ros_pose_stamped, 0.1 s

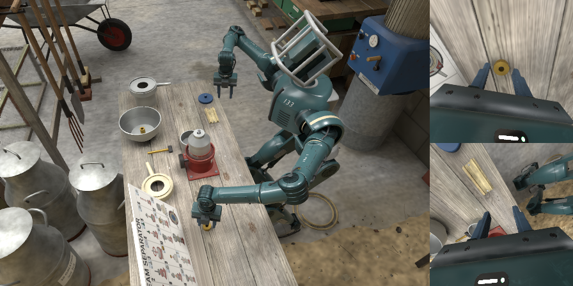R 300 -238 927, -1 1 -100, -94 34 1, 48. L 533 330 752, 1 0 -100, -92 39 -1, 48. Base. Camera 654 885 1854, -18 -65 -74, -97 25 1
right_pose: {position: {x: 0.3002, y: -0.2380, z: 0.9267}, orientation: {x: -0.575, y: 0.818, z: 0.008, w: 0.000}}
right_gripper: {position: 0.0476}
left_pose: {position: {x: 0.5332, y: 0.3304, z: 0.7521}, orientation: {x: -0.550, y: 0.835, z: -0.004, w: 0.002}}
left_gripper: {position: 0.0483}
base: {forward: 0.0000, left: 0.0000, turn_left: 0.000}

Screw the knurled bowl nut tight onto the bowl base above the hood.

right_pose: {position: {x: 0.3002, y: -0.2381, z: 0.9268}, orientation: {x: -0.575, y: 0.818, z: 0.008, w: 0.000}}
left_pose: {position: {x: 0.5338, y: 0.3301, z: 0.7370}, orientation: {x: -0.550, y: 0.835, z: -0.005, w: 0.003}}
base: {forward: 0.0000, left: 0.0002, turn_left: 0.000}
